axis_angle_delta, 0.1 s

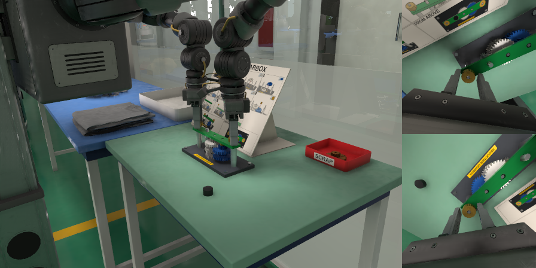R 438 -139 899, 0 0 -100, 62 79 0, 38. L 454 49 900, 0 0 -100, -71 -70 0, 38. Base. Camera -143 -775 1220, 56 76 -33, 80 -60 -5

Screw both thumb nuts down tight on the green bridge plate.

right position: 0.1 0.0 0.0; rotation: 0.02 0.06 1.00 6.5; gripper: 0.0
left position: 0.0 0.1 0.1; rotation: 0.00 0.00 1.00 6.5; gripper: 0.0
base: 0.0 0.0 0.0
